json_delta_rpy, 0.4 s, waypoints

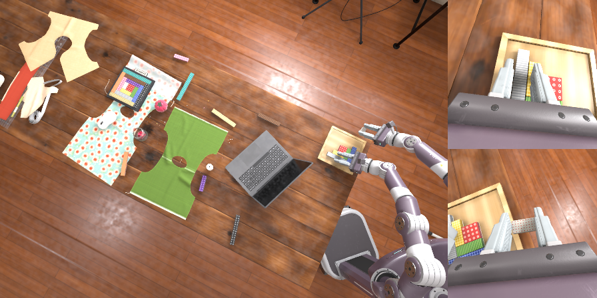R 717 -47 932, 60 39 -70, 54 -84 0, 38. L 627 108 889, 56 56 -61, 71 -71 -1, 30. Base. Camera 661 708 2226, 14 -4 -99, -31 -95 -1

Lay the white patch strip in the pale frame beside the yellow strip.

{"right": {"position": {"x": 0.2, "y": 0.0, "z": -0.1}, "grip": 0.30}, "left": {"position": {"x": -0.2, "y": 1.6, "z": 6.7}, "rotation": {"roll": -0.3, "pitch": 0.1, "yaw": -0.3}, "grip": 0.37}, "base": {"forward": -0.1, "left": 0.0, "turn_left": 0.0}}
